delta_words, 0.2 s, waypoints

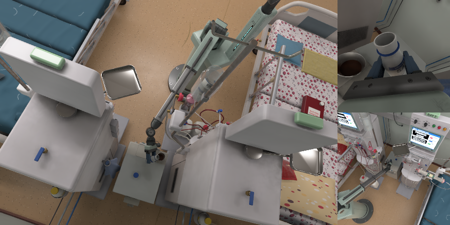R 190 1794 201, 9 37 -92, -70 -64 -33, 52. Camera 1889, 17 94 31, 98 -18 0

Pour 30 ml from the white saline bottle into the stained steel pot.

R right 1 down 1 away 1 ccw 1 tipleft 2 close 3
